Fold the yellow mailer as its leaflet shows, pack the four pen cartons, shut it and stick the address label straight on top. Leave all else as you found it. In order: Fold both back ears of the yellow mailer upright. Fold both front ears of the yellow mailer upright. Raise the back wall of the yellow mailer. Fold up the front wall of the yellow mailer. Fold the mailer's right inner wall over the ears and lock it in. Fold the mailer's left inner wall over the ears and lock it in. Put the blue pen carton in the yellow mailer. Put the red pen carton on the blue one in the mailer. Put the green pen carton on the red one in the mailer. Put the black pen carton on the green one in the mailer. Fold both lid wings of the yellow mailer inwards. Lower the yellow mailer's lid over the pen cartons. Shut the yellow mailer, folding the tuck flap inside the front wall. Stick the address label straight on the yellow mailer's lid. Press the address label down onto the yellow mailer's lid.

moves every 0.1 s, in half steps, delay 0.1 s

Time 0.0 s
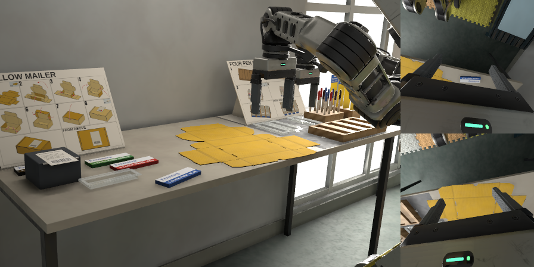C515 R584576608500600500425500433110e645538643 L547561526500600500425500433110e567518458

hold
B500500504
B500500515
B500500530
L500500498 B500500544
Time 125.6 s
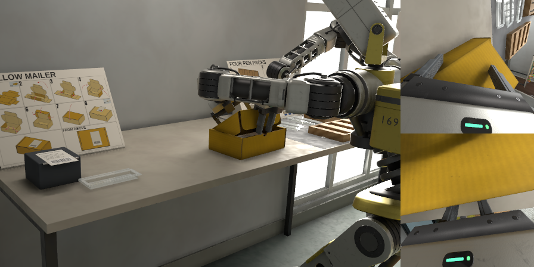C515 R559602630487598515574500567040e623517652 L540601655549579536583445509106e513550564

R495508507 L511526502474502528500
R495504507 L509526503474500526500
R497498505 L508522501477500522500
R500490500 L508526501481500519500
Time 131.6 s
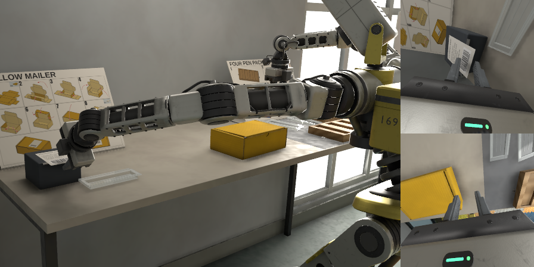C515 R576584674499600501574500567035e648520665 L413602536450562561539579452029e510552495

L497490505500500500472
L497486507
L500496502
L502502500
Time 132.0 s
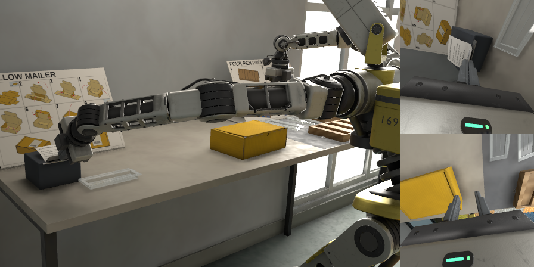C515 R576584674499600501574500567035e648520665 L412599536450561561538579452000e510551495

L502500502
L501488504
L497472505
L495458507
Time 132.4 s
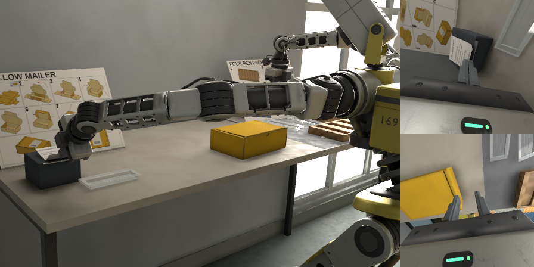C515 R576584674499600501574500567035e648520665 L412596537450562561539579452000e510550495

L495452507
L498448502
L507444495
L533452501
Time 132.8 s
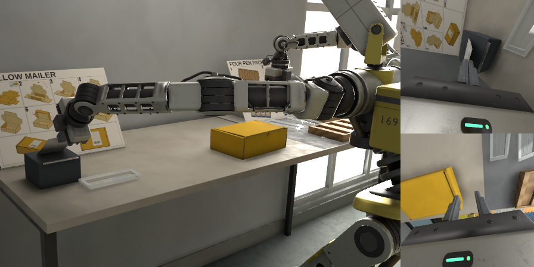C515 R576584674499600501574500567035e648520665 L412585537450562561539579452000e511547494

L558460511
L574474533500498500500
L584488553
L585496565
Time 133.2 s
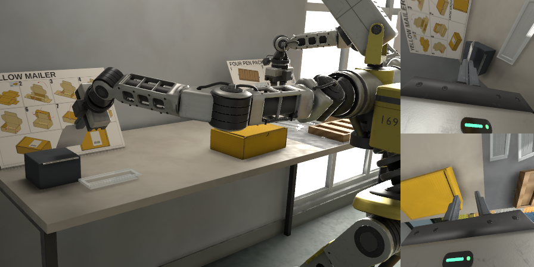C515 R576584674499600501574500567035e648520665 L427579544450562560539578452000e520554480

L586498567502498500500
L586500569
L586502569
L586502571
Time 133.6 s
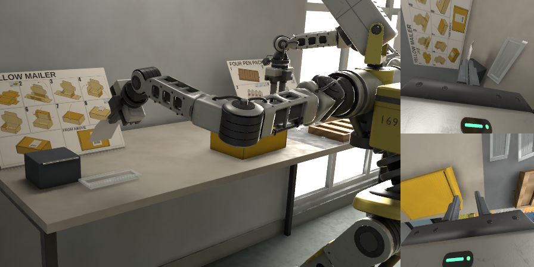C515 R576584674499600501574500567035e648520665 L446578559449561560539579453000e524558475

L586502571500500498500
L586502569
L586502569
L586502569500498500500
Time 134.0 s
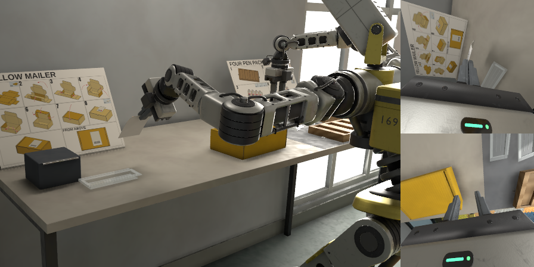C515 R576584674499600501574500567035e648520665 L465579574449562560540579453000e523556477

L586504569
L586502569
L584502570502500498500
L584502570
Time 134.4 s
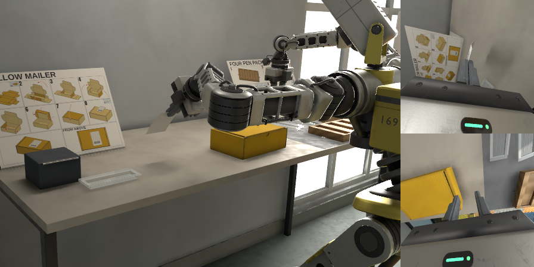C515 R576584674499600501574500567035e648520665 L484579590448562559540579453000e516550485

L586502569e460452581
L588502567500498500500e462444593
L586500567e468446606
L588502567500498498500e476450617
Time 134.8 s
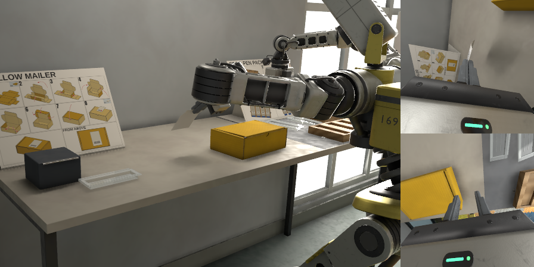C515 R576584674499600501574500567035e648521665 L503579605447561559540579454000e507539505

L589502565e485456622
L589500565e498460628
L589502565e511466632
L589502563500498500500e523474632
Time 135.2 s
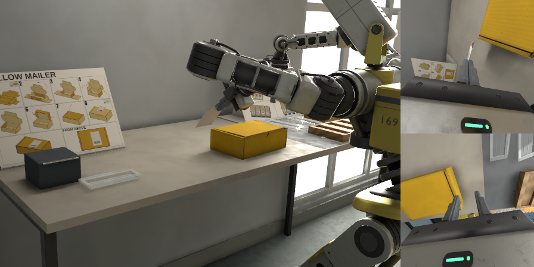C515 R576584674499600501574500567035e648520665 L523580619447562558541579454000e507530533

L589502563e535480628
L591502562e546484622
L591502562500500500500e555490615
L591502562e567482605
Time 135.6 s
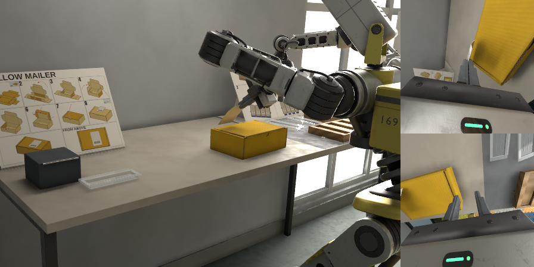C515 R576584674499600501574500567035e648520665 L543580633446562557542579455000e516526561

L591500560
L564500542502500500500
L525502516
hold
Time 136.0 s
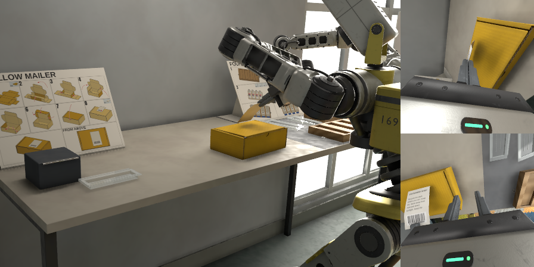C515 R576584674499600501574500567035e648520665 L556580642446562557542579455000e527525575

hold
R467506481 L506530497
R433510460 L511560492
R419514450500498498500 L510562488
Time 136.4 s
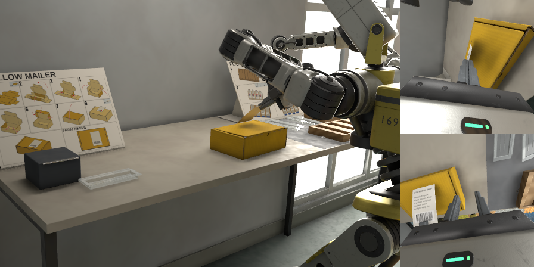C515 R569585669499600500574500567035e640521663 L557587641446562557542579455000e527528577

R423514450 L510546488
R427522451e424512468 L510536488
R430534453498498500500e430518467 L507534491498500500500
R438548453 L503528495
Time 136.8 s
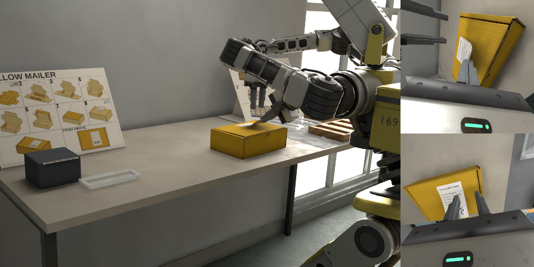C515 R552590659501600500573500568035e623524656 L559596639446562557542579455000e528533580

R450558455 L502522498
R473558472 L502512498
R491550491
R500530502
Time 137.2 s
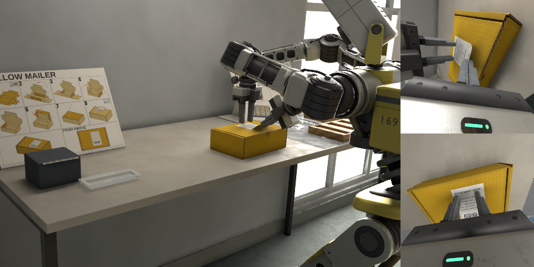C515 R546602652500600500573500568035e616531653 L560598639446561558542579455000e529535581

L500504498498500498511
hold
hold
L500500500500500500500
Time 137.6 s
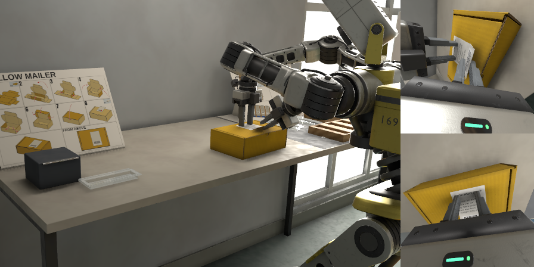C515 R546602652500600500573500568035e616531653 L560599639446562557542579455011e529535581

R500508502 L503498495
L521492478
R502506500 L530482461500500500533
R504496499 L500468447498500498500
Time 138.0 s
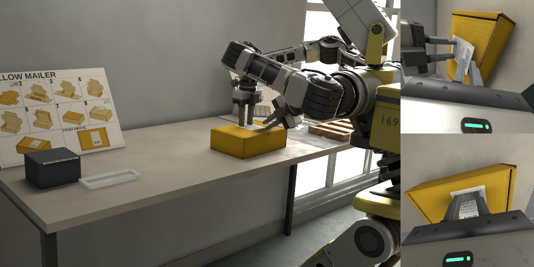C515 R545602652500600500573500568035e616531653 L563597634446562558542579455029e530534582

R507484493 L458460442495498497500e454462441
R522482474 L434460444497498496500
R540494459 L427466447497500496500
R532512471 L421472448495500497500
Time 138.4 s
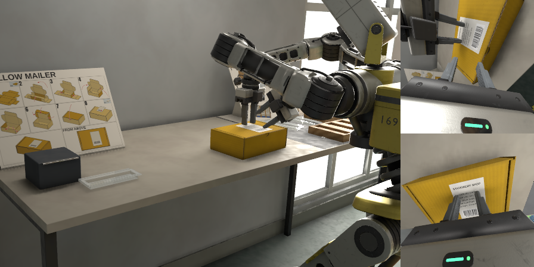C515 R550600647500600500573500569035e620527655 L551589621448564556544577453045e518527564

R512524488 L417476450495500497500
R503520495 L417480452495498497500
R502506498 L418480454495498497500e469504371
R504494497 L418480454495500497500e481510367
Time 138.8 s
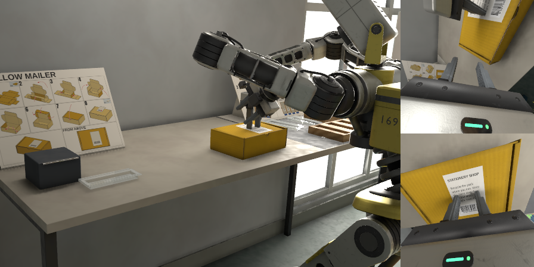C515 R552603646500600500573500568035e621527656 L533584611449568553547574451045e508527536

R509482491 L417480452495500497500
R524482474 L417478452
R538494459 L424480455498498498500
R530512471 L453488473498498498500
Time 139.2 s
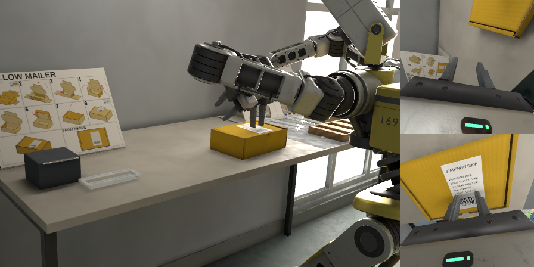C515 R557600640500600500573500569035e624524656 L516579600451570552548571449045e507534509

R512524488 L484496490498500498500
R504520497
R500502498
R500476500
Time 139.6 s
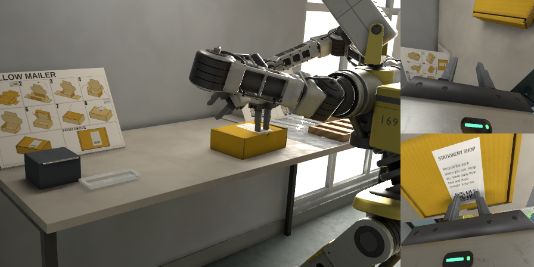C515 R559603639500600500573500568035e624524657 L514579599452571551549570448045e508535507

R503450504500500500531
R524448526 L500500500
R548460549e560476521
R561468563e571480523
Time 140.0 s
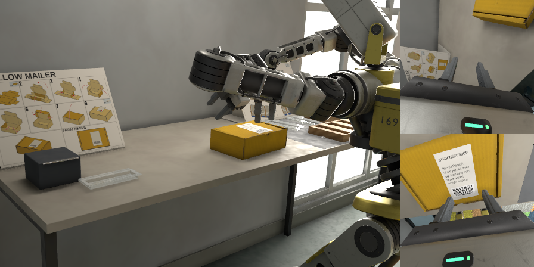C515 R564593644500600500573500568066e632519659 L513579599452571551549570448045e508535507

R561468563
R560468561
R558468562
R558470562
